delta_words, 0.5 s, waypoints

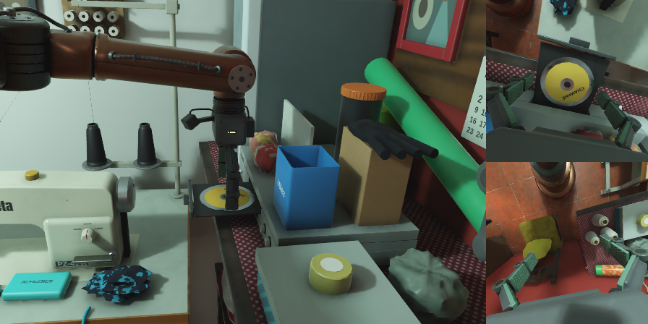R 137 110 78, 0 100 0, -18 0 98, 138. L -19 404 769, 0 100 0, -15 0 99, 138. Camera 464, 1 40 92, 100 -4 0

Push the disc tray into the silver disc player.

R right 0 L left 73 up 33 near 11 tipaway 1 tipright 8 close 56
